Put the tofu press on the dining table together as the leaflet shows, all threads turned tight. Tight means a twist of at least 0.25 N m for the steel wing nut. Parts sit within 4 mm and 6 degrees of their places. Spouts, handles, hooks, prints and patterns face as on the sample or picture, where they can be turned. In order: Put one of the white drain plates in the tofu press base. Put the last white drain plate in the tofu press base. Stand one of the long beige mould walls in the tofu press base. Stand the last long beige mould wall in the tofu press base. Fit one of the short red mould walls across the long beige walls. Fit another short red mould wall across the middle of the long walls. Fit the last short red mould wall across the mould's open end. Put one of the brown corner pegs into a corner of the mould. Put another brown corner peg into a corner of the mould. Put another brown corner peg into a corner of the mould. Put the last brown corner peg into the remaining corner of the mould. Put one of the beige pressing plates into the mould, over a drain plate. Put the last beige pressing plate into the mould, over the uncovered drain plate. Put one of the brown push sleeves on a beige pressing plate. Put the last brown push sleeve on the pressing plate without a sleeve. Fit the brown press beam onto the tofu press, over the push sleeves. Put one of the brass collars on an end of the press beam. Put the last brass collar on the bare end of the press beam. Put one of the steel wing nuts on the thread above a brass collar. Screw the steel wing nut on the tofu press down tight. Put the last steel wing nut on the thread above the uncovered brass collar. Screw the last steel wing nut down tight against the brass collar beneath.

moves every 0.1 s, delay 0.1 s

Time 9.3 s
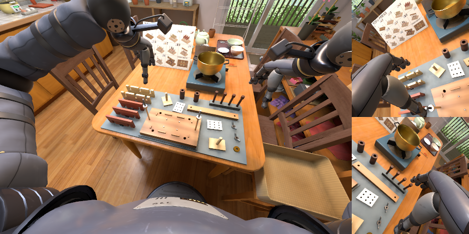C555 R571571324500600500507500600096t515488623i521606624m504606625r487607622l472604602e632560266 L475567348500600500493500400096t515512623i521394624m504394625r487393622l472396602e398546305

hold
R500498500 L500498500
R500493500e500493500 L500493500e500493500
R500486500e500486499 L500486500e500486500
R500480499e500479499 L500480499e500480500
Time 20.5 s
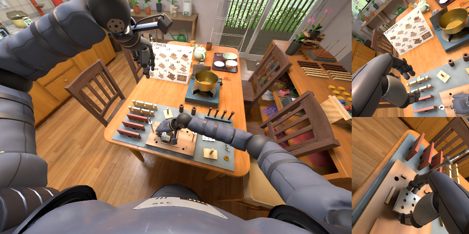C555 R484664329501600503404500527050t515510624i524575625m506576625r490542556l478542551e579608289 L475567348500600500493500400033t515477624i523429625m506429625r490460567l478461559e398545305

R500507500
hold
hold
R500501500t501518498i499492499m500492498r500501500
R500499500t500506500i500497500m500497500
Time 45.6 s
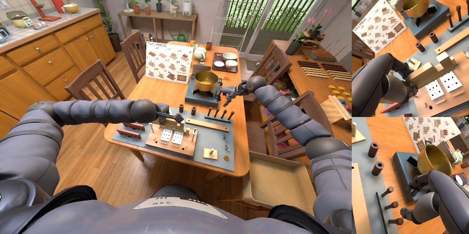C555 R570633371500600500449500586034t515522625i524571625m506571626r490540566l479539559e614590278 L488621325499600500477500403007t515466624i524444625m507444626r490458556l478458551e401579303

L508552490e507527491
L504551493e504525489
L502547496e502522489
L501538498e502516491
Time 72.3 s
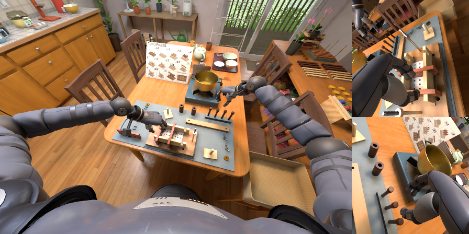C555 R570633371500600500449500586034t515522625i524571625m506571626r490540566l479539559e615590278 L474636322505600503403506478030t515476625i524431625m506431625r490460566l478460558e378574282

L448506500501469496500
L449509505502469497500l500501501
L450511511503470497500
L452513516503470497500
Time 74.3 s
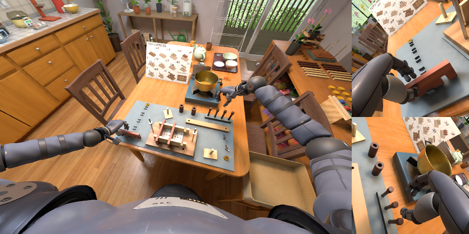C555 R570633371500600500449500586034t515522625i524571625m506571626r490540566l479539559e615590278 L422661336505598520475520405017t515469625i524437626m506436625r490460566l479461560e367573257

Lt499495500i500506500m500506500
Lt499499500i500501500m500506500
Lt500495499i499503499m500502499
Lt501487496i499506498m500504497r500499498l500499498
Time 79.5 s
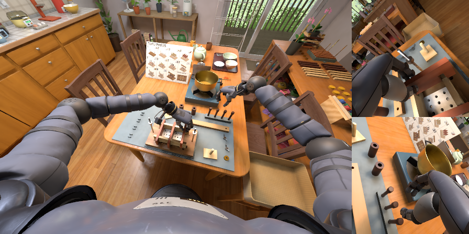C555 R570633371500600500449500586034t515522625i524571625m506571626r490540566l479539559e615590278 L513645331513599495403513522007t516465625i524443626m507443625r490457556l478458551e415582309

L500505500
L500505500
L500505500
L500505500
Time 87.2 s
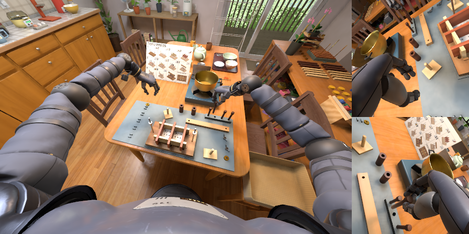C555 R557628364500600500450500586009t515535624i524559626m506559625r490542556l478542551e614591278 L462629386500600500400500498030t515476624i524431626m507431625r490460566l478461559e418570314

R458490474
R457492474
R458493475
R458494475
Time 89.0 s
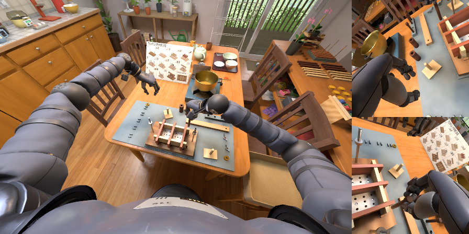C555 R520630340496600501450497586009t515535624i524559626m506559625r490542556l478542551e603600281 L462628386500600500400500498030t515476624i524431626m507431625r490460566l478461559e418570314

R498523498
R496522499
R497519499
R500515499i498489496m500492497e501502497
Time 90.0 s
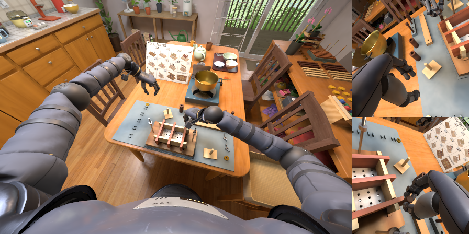C555 R519643339496600502450497586009t515535624i524559626m506559625r490542556l478542551e603605277 L462628386500600500400500498030t515476624i524431626m507431625r490460566l478461559e418570314

R501505500i497486494m500488494
R500505500
R500505500
R500506500
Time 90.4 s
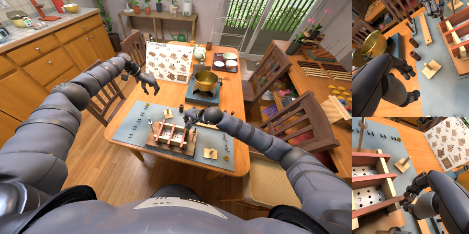C555 R519645339496600502450496586008t515535624i524558625m506559625r490542556l478542551e603606277 L462628386500600500400500498030t515476624i524431626m507431625r490460566l478461559e418570314

R500507499
R500507499
R501508499
R501510499
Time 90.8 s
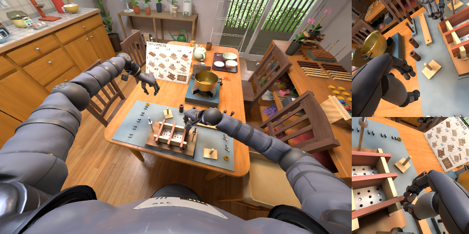C555 R519646339496600502450496586008t515535624i524558625m507559625r490542556l478542551e603606276 L462628386500600500400500498030t515476624i524431626m507431625r490460566l478461559e418570314

R501510500
R501510500
R501510499
R500510499
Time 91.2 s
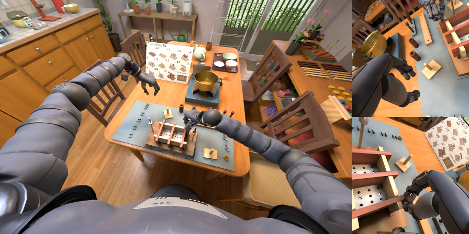C555 R519648339495600502449496586008t515535624i524558625m507559625r490542556l478542551e602607276 L462628386500600500400500498030t515476624i524431626m507431625r490460566l478461559e418570314

R500509499
hold
hold
R501502499t502513496i499493498m499494498
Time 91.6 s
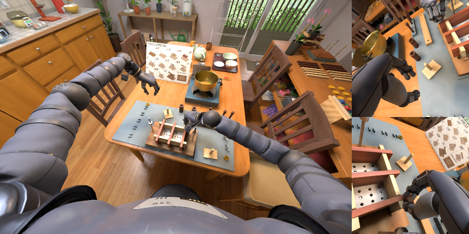C555 R519650339496600502449496586008t515535624i524558625m507559625r490542556l478542551e602608275 L462628386500600500400500498030t515476624i524431626m507431625r490460566l478461559e418570315

R501500499t500499500i500499500m500499500
R500499500t500498500i500501500m500501500
Rt500497500i499503500m501503500
R500498500t500497500i499504500m500504500
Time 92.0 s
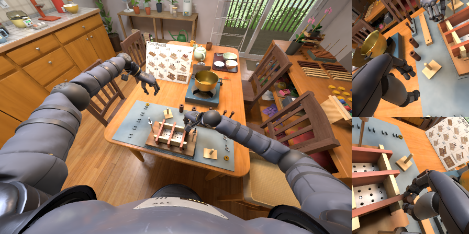C555 R519649339496600502450497586012t515532624i524560625m506560625r490542556l478542551e602607275 L462628386500600500400500498030t515476624i524431626m507431625r490460566l478461559e418570314

R500494499t500493500i500508500m500508500r500499502l500499501
R501487500t500491500i500510500m500510500r500497503l501497503
R503482502r500498506l501498505
R511481505i500504500m500504500r500499504
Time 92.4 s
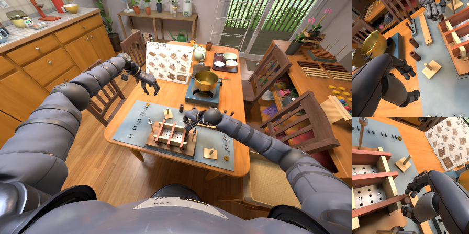C555 R519645339496600502450496586029t515525624i524569625m507569625r490540558l479540553e603607276 L462628386500600500400500498030t515476624i524431626m507431625r490460566l478461559e418570314

R521484509r500500503l500500502
R532487515r500500502l500500502
R541490519499500499500r500500502
R545493521r500500502
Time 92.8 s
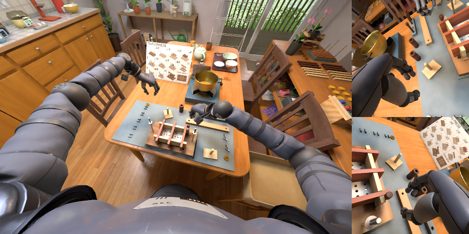C555 R530639344496600501450497586033t515523624i524571625m506571625r490540563l478539557e608601276 L462628386500600500400500498030t515476624i524431626m507431625r490460566l478461559e418570314

R545496521500500499500r500500502l500500502
R545498521r500500502
R545499521500500499500
R545501521r500500501l501500501
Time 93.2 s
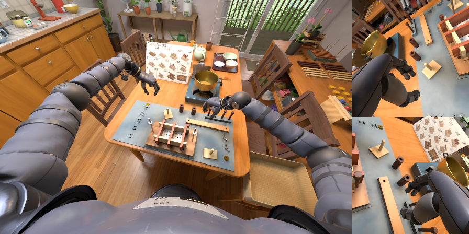C555 R550637354497600501449498586033t515523624i524571625m506571625r490540565l478539559e616594273 L462628386500600500400500498030t515476624i524431626m507431625r490460566l478461559e418570314

R545502522500500499500
R545504521500500499500e506489501
R543506520499500499500
R538509517500500499500
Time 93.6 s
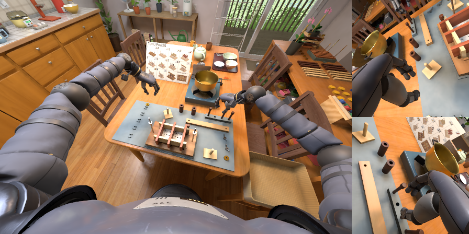C555 R570639363499600500449499586033t515523624i524571625m506571625r490540566l479539559e620590272 L462628386500600500400500498030t515476624i524431626m507431625r490460566l478461559e418570314

R529513513500500499500
R517516508
R507515504
R502510500
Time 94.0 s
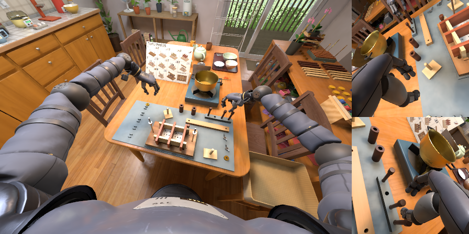C555 R581644369499600500449500586033t515523624i524571625m506571625r490540566l479539559e618590273 L462628386500600500400500498030t515476624i524431626m507431625r490460566l478461559e418570314

hold
hold
hold
R499509501t500503500i500496500m500496500
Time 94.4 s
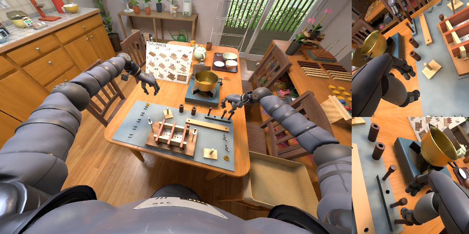C555 R581646368500600500449500586033t515523624i524571625m506571625r490540566l479539559e618591273 L462628386500600500400500498030t515476624i524431626m507431625r490460566l478461559e418570314

R498518501500499499500t500504500i500495500m500495500
R498514500t500504500i500495500m500495500
Rt500504500i500495500m500495500
Rt500503500i500495500m500495500
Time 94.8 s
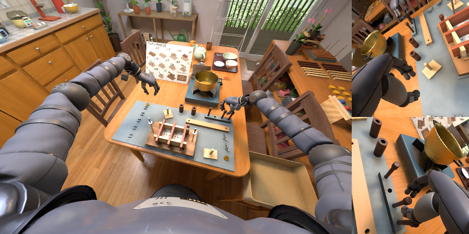C555 R581651369500600500448500586025t515526624i524566625m506566625r490540566l479539559e617593274 L462628386500600500400500498030t515476624i524431626m507431625r490460566l478461559e418570314

Rt500503500i500495500m500495500
Rt500504500i500495500m500495500
Rt500504500i500495500m500495500
Rt500504500i500494500m500495500
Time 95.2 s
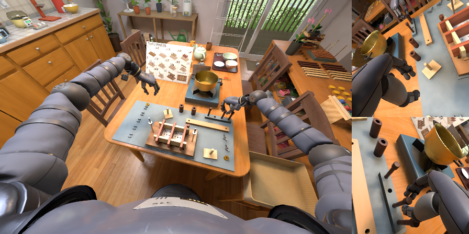C555 R581651369500600500448500586015t515530624i524560626m506560625r490540566l479539559e616593274 L462628386500600500400500498030t515476624i524431626m507431625r490460566l478461559e418570314

Rt500499500i500494500m500495500
Rt500504499i499498499m500498499
Rt501512497i499496498m499496498r500501498l500500498
Rt502520494i498495497m499495497r500500497
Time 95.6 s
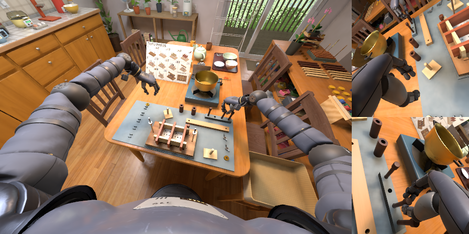C555 R581651369500600500448500586012t515530624i524556626m507557625r490540566l479539559e617593274 L462628386500600500400500498030t515476624i524431626m507431625r490460566l478461559e418570314

Rt502519494i498492497m499493496l501500497
Rt502519494i498490497m500491496r500500497
Rt501517494i498489496r500500497l501501497
R500498500r500500497
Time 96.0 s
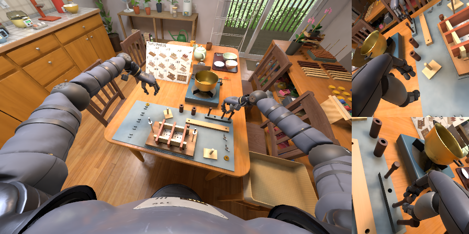C555 R581651369500600500448500586009t516533624i524558626m506557625r490540562l480539556e617593274 L462628386500600500400500498030t515476624i524431626m507431625r490460566l478461559e418570314

R500488500r500500497l500500498
R500476499t501518494r500500497l500500498
R499473496
R497475491
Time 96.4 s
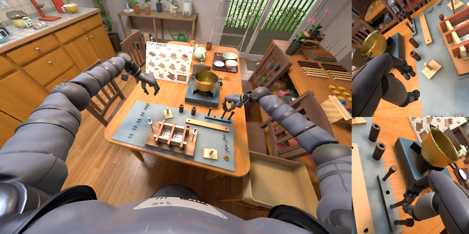C555 R580644368500600500448500586009t515533624i524557626m506557625r491540559l479540553e618591273 L462628386500600500400500498030t515476624i524431626m507431625r490460566l478461559e418570314

R491476479500499500500r499501498l500501499
R485476468500497500500
R480477461500496500500
R477479458500496501500r500501499l500501499e516487479
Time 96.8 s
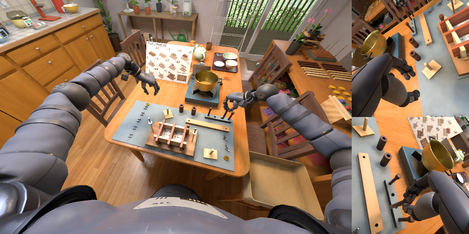C555 R576634358501600501446500584009t515533624i524557625m506557625r490541557l479541552e624587268 L462628386500600500400500498030t515476624i524431626m507431625r490460566l478461559e418570314

R473481458499496501500
R471483460499496500500
R468483462499496500500r500502499
R465483464499496501500
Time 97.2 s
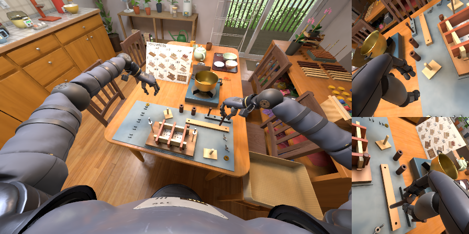C555 R564626340501600501441500581009t515533624i524557625m506557625r490541556l478542551e629582260 L462629386500600500400500498030t515476624i524431626m507431625r490460566l478461559e418570314

R463484466500496500500
R461485468500495500500
R459486471499495500500
R456488474499496500500
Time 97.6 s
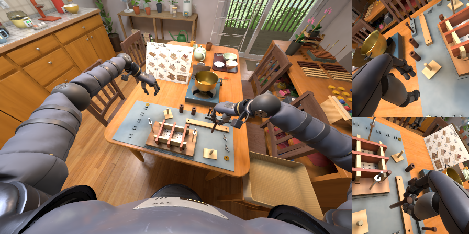C555 R547619325501600501436500577009t515533624i524557625m506557625r490543556l478542551e629583261 L462629386500600500400500498030t515476624i524431626m507431625r490460566l478461559e418570314

R454491477500496501500
R453494479500495501500
R452500482499496500500e469516534
R454506485499496500500
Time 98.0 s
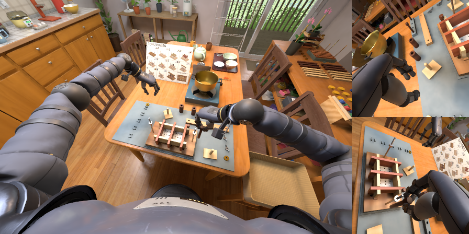C555 R527615315500600501431500573009t515533624i524557625m506557625r490543556l478542551e620589272 L462629386500600500400500498030t515476624i524431626m507431625r490460566l478461559e418570314

R463514489500497500500
R474520493500498500500
R486523496
R495521498
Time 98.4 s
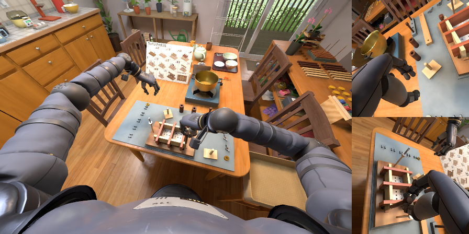C555 R513622310500600500428500570009t515533624i524557625m506557625r490543556l478542551e607596281 L462629386500600500400500498030t515476624i524431626m507431625r490460566l478461559e418570314

R499513499
hold
R500500501
hold
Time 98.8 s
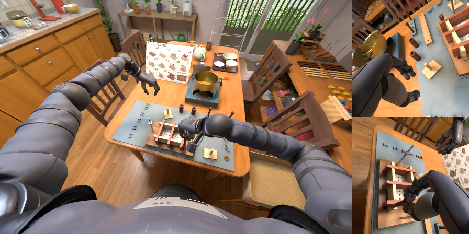C555 R512627310500600500428500570009t515533624i524557625m506557625r490543556l478542551e606600279 L462628386500600500400500498030t515476624i524431626m507431625r490460566l478461559e418570314

hold
hold
R500505499502500500500
R500510499504500501500
R500516499
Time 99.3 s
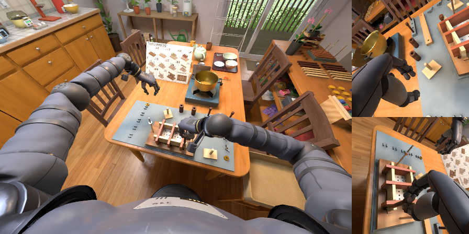C555 R512628310500600501428499570009t515533624i524557625m506557625r490543556l478542551e606600279 L462629386500600500400500498030t515476624i524431626m507431625r490460566l478461559e418570314

R500521500
R499524503
R499523503
R499519502
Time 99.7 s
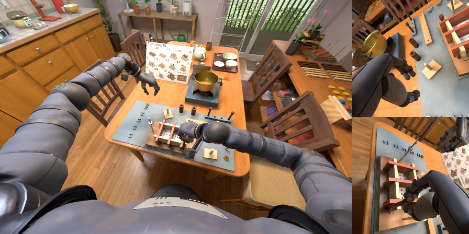C555 R512636311499600503428497570009t515533624i524557625m506557625r490543556l478542551e607604275 L462628386500600500400500498030t515476624i524431626m507431625r490460566l478461559e418570314

R500514501
R500508499
hold
hold
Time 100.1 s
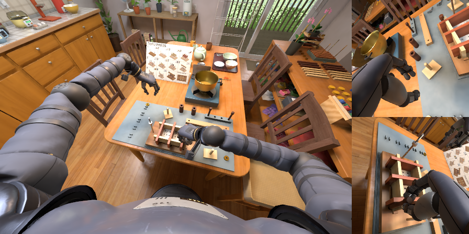C555 R511643311499600503428497570009t515533624i524557625m506557625r490543556l478542551e607606272 L462628386500600500400500498030t515476624i524431626m507431625r490460566l478461559e418570314

hold
R500501500t503524491i498487495m499488494
R500503500t503526490i497487495
R500505500
R500505500m499487494
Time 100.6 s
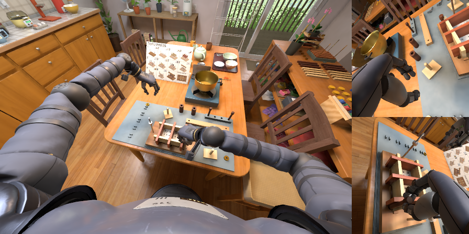C555 R511644311499600503428497570008t515534624i524557626m506557625r490543556l478542551e607606272 L462628386500600500400500498030t515476624i524431626m507431625r490460566l478461559e418570314

R500505500
R500506500
R500507500
R501508500
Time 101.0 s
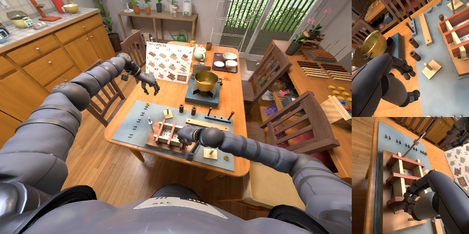C555 R511645311499600504428497570008t515534624i523557626m505557625r490543556l478542551e607607271 L462628386500600500400500498030t515476624i524431626m507431625r490460566l478461559e418570314

R501509500
R501509500i498486494
R501509500
R501509500
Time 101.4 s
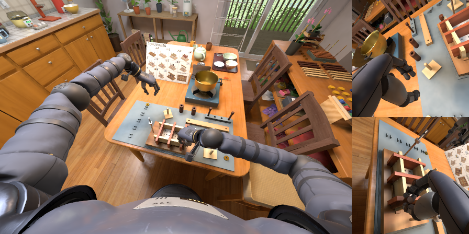C555 R511647311499600504428497570007t515534624i524557625m505557625r490543556l478542551e607607271 L462628386500600500400500498030t515476624i524431626m507431625r490460566l478461559e418570314

R501509500
R501510500
R500509500
hold
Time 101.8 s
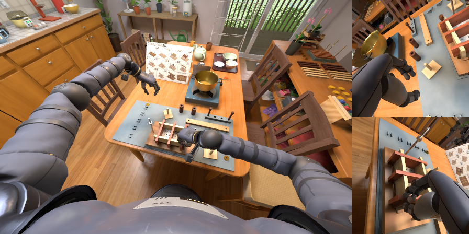C555 R511650311499600504428497570007t515534624i525556625m505557625r490543556l478542551e607608270 L462628386500600500400500498030t515476624i524431626m507431625r490460566l478461559e418570314

hold
R501502500t501519493i497491496m500490495
R501500500t500507498i499497499m500497498
R501499500t500499500i500501500m500501500e501497503
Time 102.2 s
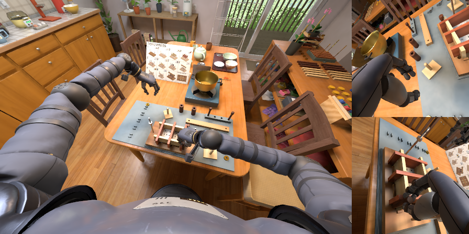C555 R511649311499600504428497570008t515534624i524556625m505557625r490543556l478542551e606608270 L462628386500600500400500498030t515476624i524431626m507431625r490460566l478461559e418570314

Rt500498500i500502500m500502500 Le499495500
R500497500t500497500i500503500m500503500
R500494500t500496500i500503500m500504500
R500484500t500489500i500513500m500513500r500498504l500498504
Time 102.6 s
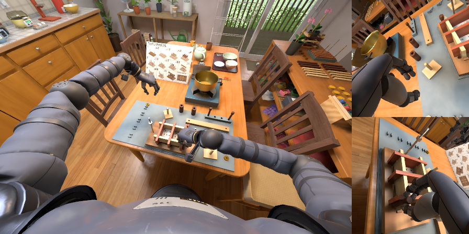C555 R511648311499600503428497570014t515531624i525559625m505560626r490543556l478542551e607607270 L462628386500600500400500498030t515476624i524431626m507431625r490460566l478461559e418569314

R501473501t500492500m501511500l500499503
R505462504i499509500r500498507l501498506
R511457507
R519460512l500500503
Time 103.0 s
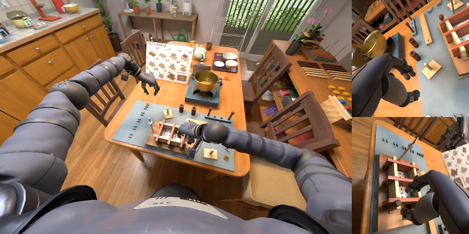C555 R513635312499600504428497570034t515522624i524571626m506571626r490541561l479540556e608603274 L462628386500600500400500498030t515476624i524431626m507431625r490460566l478461559e418569314

R527467517r500500502l500500502
R535477523r500500502l500500502
R540486526499500500500r500500502
R542494528r500500502
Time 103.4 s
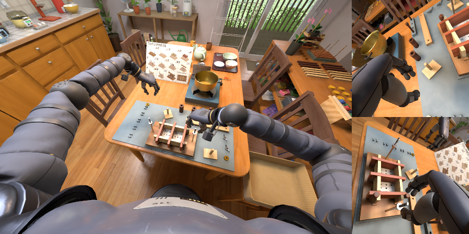C555 R526622321499600503428497570034t515522624i524571626m506572626r490540565l479539559e616593275 L462628386500600500400500498030t515476624i524431626m507431625r490460566l478461559e418569314

R543500529
R543504529
R542507528499500499500
R542511528
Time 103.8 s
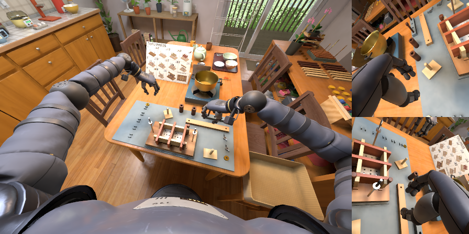C555 R545623334499600502428498570034t515522624i524571626m506572626r490540566l479539559e625585268 L462628386500600500400500498030t515476624i524431626m507431625r490460566l478461559e418569314

R542512528
R542513528
R542514527500500500500
R542515527e499498503
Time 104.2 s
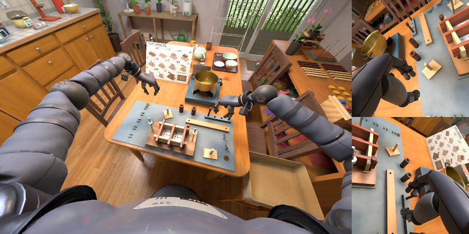C555 R563628346500600501428499570034t515522624i524571626m506572626r490540566l479539559e627583265 L462628386500600500400500498030t515476624i524431626m507431625r490460566l478461559e418569314

R541516527
R540517527500500499500
R539519526
R535519524
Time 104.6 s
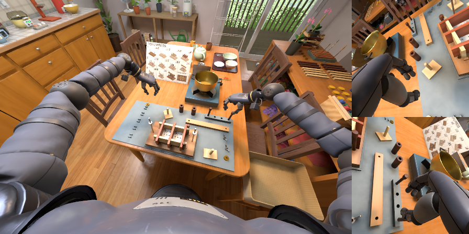C555 R581636358500600500428499570034t515522624i524571626m506572626r490540566l479539559e625584268 L462629386500600500400500498030t515476624i524431626m507431625r490460566l478461559e418569314

R529521519500500500500
R518520512
R509517505
R503510501
